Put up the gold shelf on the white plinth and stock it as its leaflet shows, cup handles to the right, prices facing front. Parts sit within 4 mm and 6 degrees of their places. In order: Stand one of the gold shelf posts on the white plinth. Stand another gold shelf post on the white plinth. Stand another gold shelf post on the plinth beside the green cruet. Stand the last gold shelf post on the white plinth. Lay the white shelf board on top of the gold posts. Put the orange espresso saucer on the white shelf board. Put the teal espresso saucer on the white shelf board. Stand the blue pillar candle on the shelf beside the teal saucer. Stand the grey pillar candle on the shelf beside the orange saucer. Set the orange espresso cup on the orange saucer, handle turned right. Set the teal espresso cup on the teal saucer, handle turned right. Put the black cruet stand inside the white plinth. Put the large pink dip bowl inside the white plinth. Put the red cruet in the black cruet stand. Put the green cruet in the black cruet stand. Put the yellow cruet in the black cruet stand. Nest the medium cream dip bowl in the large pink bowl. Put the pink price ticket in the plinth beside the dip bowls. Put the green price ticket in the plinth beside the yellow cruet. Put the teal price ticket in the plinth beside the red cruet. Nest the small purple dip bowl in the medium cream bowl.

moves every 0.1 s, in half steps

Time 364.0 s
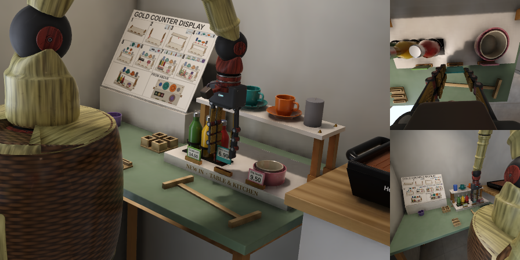C519 R527644628500600500574500433049e481485600

R498520499
R498524499
R500518500
R497514498
R495510497
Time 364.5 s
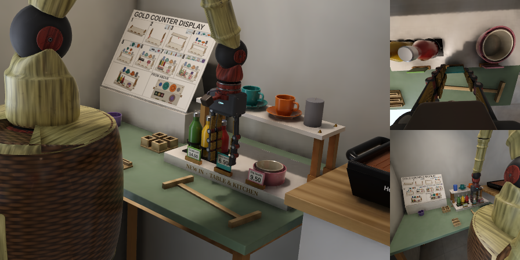C519 R527650628500600500574500433049e484488602

hold
R498498499
hold
hold
R498498499
R497500501
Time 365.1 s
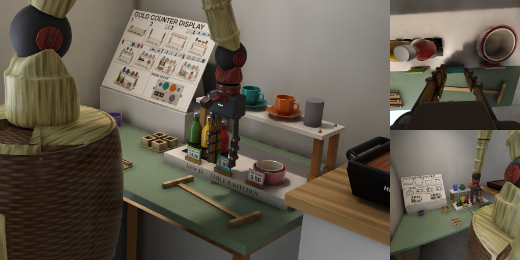C519 R527650628500600500574500433049e484489602

R497500501
hold
hold
R498500499
R498504499
R498506499
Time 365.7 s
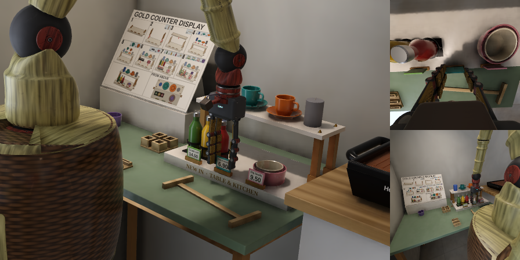C519 R527652628500600500574500433049e485490603

R498504499
R498502499
hold
hold
R497498498500500500513
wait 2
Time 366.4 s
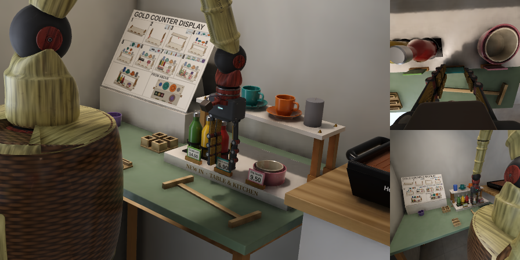C519 R527652628500600500574500433049e485490603

hold
hold
hold
hold
hold
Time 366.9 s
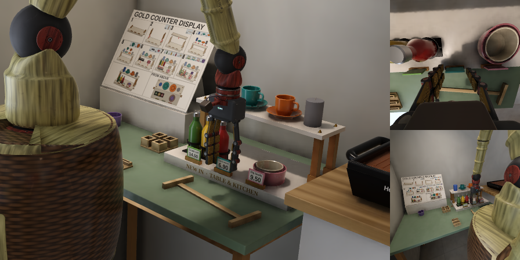C519 R527653628500600500574500433062e485491603

hold
hold
hold
hold
hold
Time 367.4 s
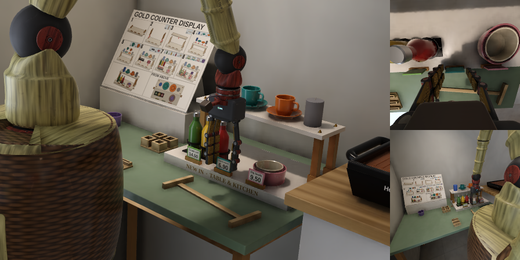C519 R527653628500600500574500433062e485491603

hold
hold
hold
hold
hold
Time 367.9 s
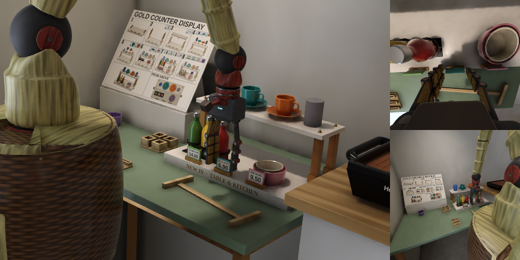C519 R527653628500600500574500433062e485491603

hold
hold
hold
hold
hold
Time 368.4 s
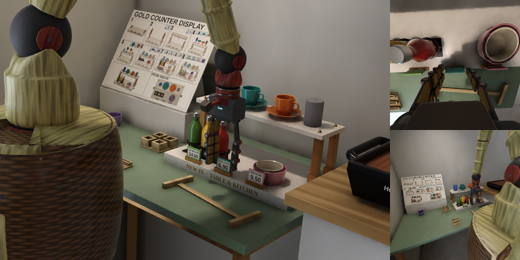C519 R527653628500600500574500433062e485491603

hold
hold
hold
hold
hold
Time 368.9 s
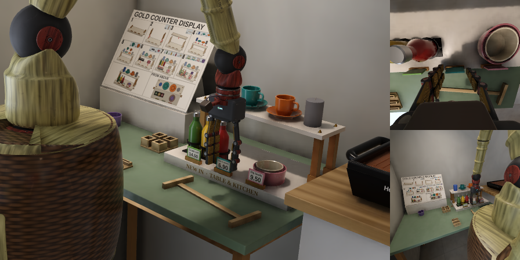C519 R527653628500600500574500433062e485491603

hold
hold
hold
hold
hold
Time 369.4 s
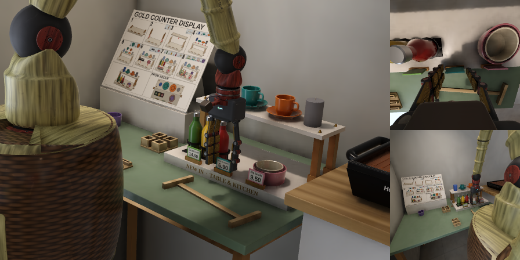C519 R527653628500600500574500433062e485491603

hold
R498476499500500500508
R497454501
R489438507
R474440517
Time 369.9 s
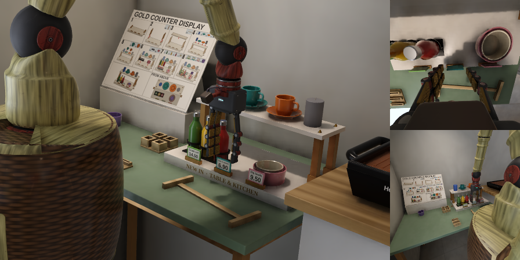C519 R527646628500600500574500433062e481486601

R449450535
R426464554
R405478572
R395488580
R392494585
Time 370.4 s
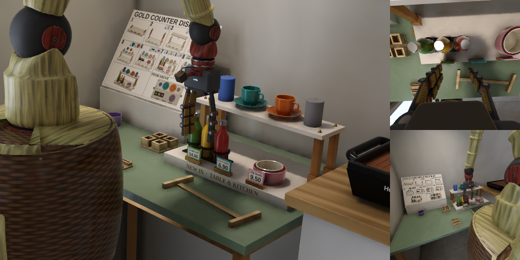C519 R508638643501600499574499433070e467479606

R393498588
R397498593
R399498596
R405496599
R408498601
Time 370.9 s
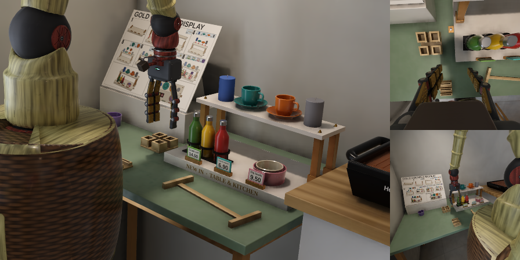C519 R481637667501600499574498433070e453479619

R414498607
R416498611
R422496614
R426498614
R431496617
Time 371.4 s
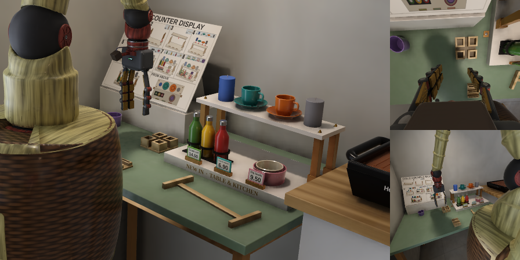C519 R460637695501600499574499433070e441485633

R436498620
R439496624
R443498624
R447500622
R455508613
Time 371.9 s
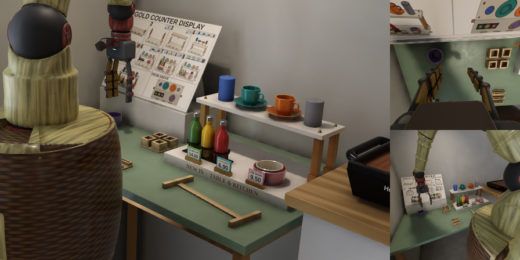C519 R445637723501600499574499433070e433497649

R462520592
R475530566
R486534536504498500500
R497532512
R500518500
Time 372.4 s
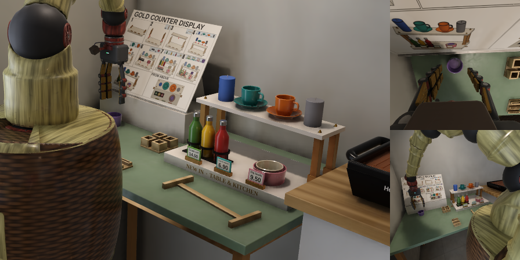C519 R437645742501600499574499433070e430510659

R502506497
Re500508516
R502498497500500500500
hold
R501496498
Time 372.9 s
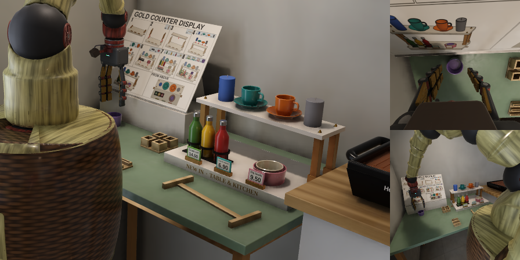C519 R438646742500600500574500433070e430510660

hold
hold
R502496497
R503494495
hold
hold
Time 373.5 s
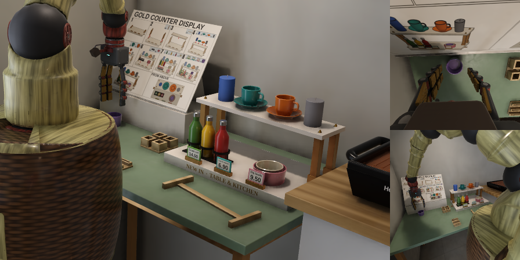C519 R438646742500600500574500433070e430510660

hold
R501520498
R502544497
R500556496
R501544498
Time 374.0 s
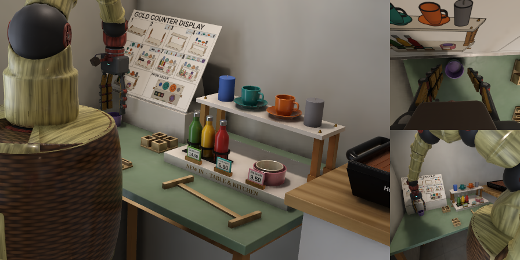C519 R438655742500600500574499433070e431515662

R500522496
R500504496
hold
hold
R501496498500500500483
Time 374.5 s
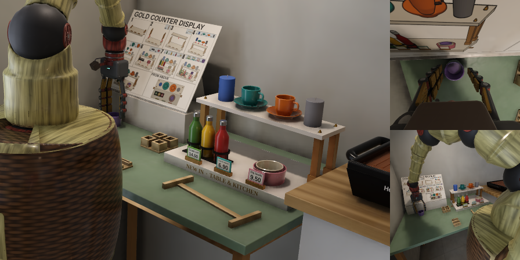C519 R438657741500600500574500433070e431517663

hold
hold
hold
hold
hold
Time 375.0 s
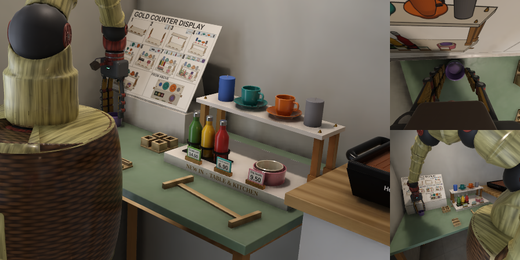C519 R438657742500600500574500433057e431517663

hold
hold
R500476496
R503456490
R510440471
R517442443
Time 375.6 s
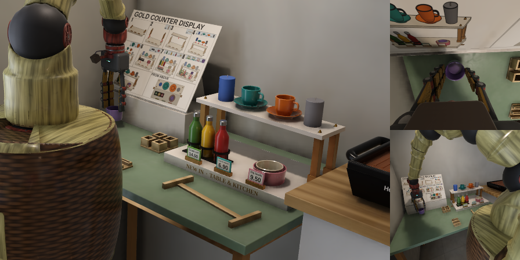C519 R439649738501600500574500433056e431511660

R527450411
R534460388
R538472372
R544478370
R549482369
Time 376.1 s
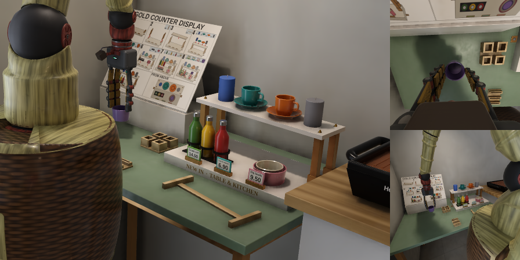C519 R449641709500600501574500433056e435492643

R554482372
R561482373
R566482376
R573480380
R578480386
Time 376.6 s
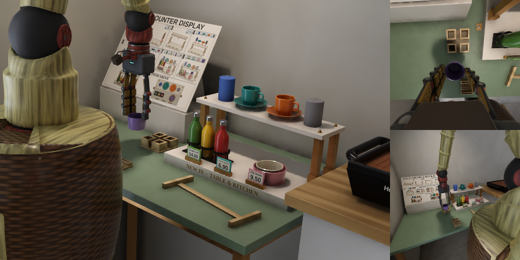C519 R465637678500600501574501433056e444480626

R584482389
R590482395
R598480400
R602480405
R608482410
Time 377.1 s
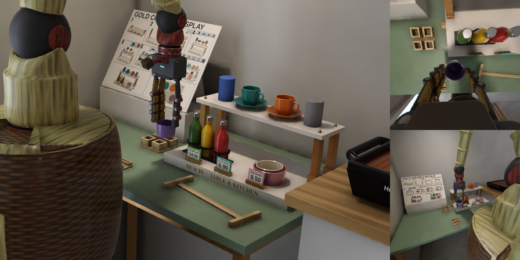C519 R489633652500600501575501433056e455475610

R611482417498500499500
R616480424
R620480429
R625482434
R628482440
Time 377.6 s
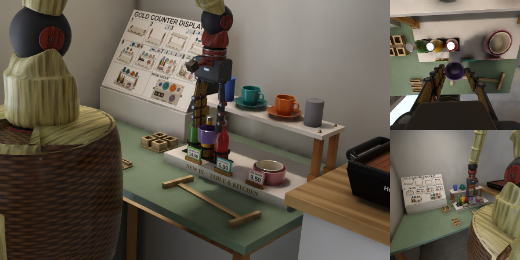C519 R520629634499600501575501433056e468475599

R630482449
R631484451
R626488456
R618494460
R597508469
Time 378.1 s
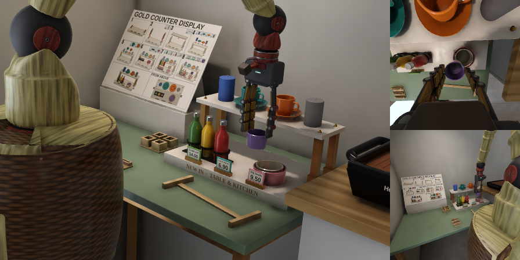C519 R551627623499600500574501433056e483481593

R571522477
R539530488
R516528496
R503516499
Re517506510
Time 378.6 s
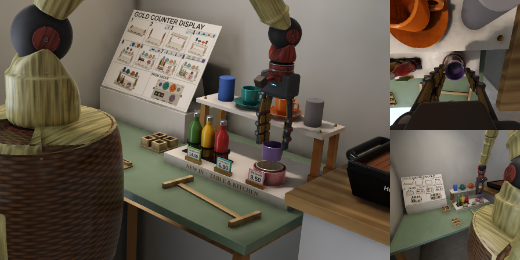C519 R559633621500600500575500433056e492488593

hold
R498498499
R498500499
R496512500
R496522500
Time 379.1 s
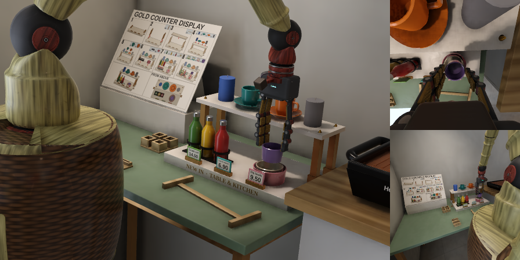C519 R559635621500600500574500433056e493488594

R496530500
R497526501
R497526501
R498528499
R498530499
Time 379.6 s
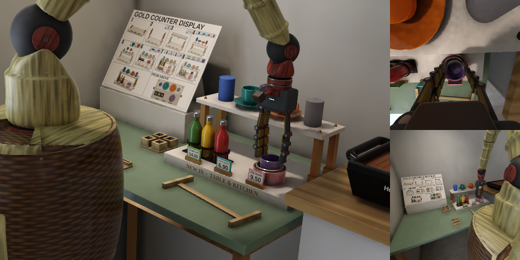C519 R559644621500600500575500433056e496493595

R498526499
R498514499
hold
hold
hold
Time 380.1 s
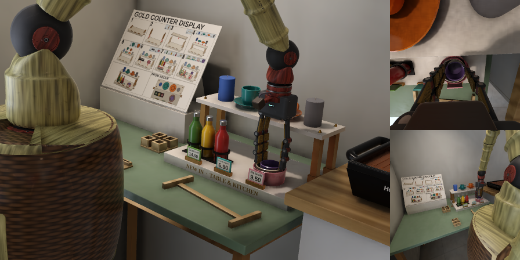C519 R559647621500600500575500433056e498496596

hold
hold
R496498500
R495498501
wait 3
R497496498500500500514
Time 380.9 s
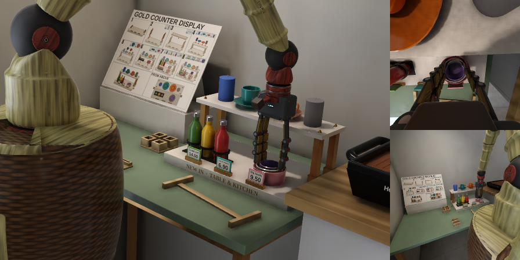C519 R559647622500600500575500433056e498496596

hold
hold
hold
hold
hold
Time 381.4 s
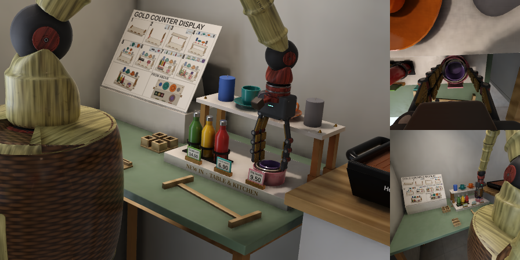C519 R558647621500600500575500433070e498496596

hold
hold
R497474498
R495448497
R487422487
R471412471
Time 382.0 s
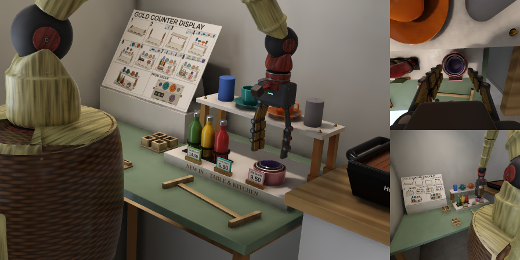C519 R557639620500600500575500433070e494490594

R451414448
R437428430
R431444425
R437456433
R452468451
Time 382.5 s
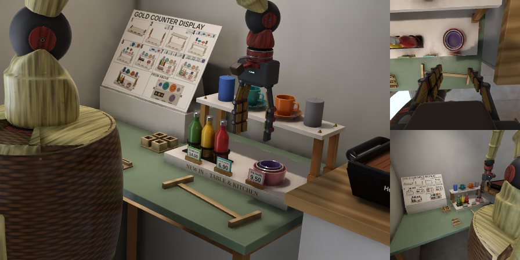C519 R543622605501600500574500433070e477474583

R468480467
R484488484
hold
hold
hold
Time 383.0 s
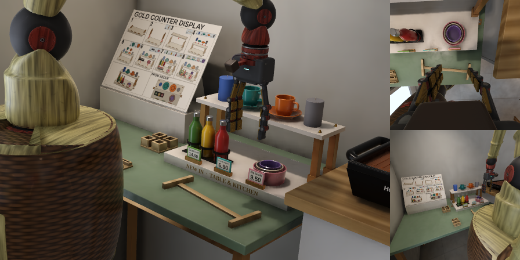C519 R539620600500600500575500433070e473471580

hold
hold
hold
hold
hold
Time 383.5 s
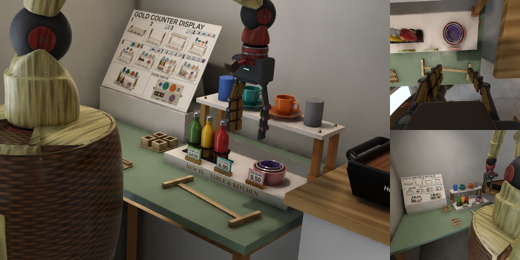C519 R539620600500600500575500433070e473471580

hold
hold
hold
hold
hold
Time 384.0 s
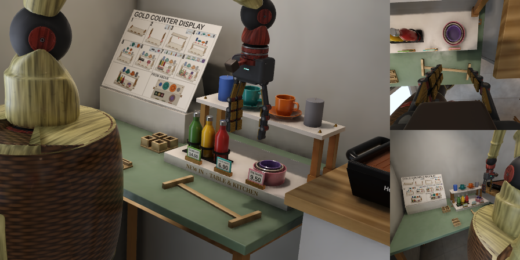C519 R539620600500600500575500433070e473471580

done
